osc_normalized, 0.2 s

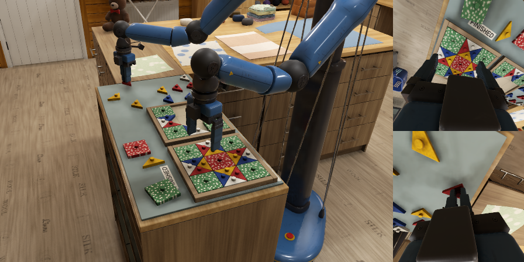R 478 -605 935, 0 0 -100, 19 -98 0, 12. L 632 118 1052, 0 0 -100, 0 -100 0, 94. Base. Camera 1186 752 1610, -54 -65 -54, -77 63 2

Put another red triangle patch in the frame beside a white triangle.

[-0.008, 0.114, 0.079, 0.000, 0.000, 0.000, 1.00, 0.000, 0.000, 0.000, 0.000, 0.000, 0.000, -1.00, 0.000, 0.000, 0.000]
